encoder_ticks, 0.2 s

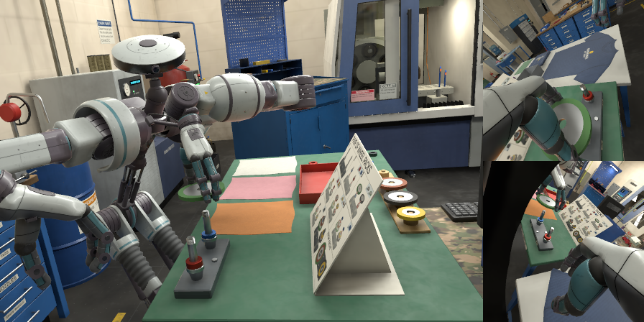R joints -10 94 53 80 127 -92 -74, 583 -656 227, 0 -1 -100, 32 95 -1, 58, tips 21 18 154, 30 97 155, 6 97 155. L joints 127 11 -81 124 63 -91 84, 503 -226 201, 0 -1 -100, -88 47 0, 117, tips 22 13 152, 29 -125 155, 6 -122 155. Torso joints 383. Base. Camera 1184 -946 546, -57 77 -28, 82 57 -11
1930,3122,2649,2960,3494,997,1211,58,21,18,154,30,97,155,6,97,155,3487,2169,1125,3455,2764,1010,3000,117,22,13,152,29,-125,155,6,-122,155,383,0,0,2048

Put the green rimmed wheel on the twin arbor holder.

1930,3122,2649,2961,3493,997,1211,59,22,18,154,30,97,155,6,97,155,3479,2170,1117,3456,2752,1013,3002,102,22,-15,157,28,-111,158,7,-107,155,384,0,0,2048
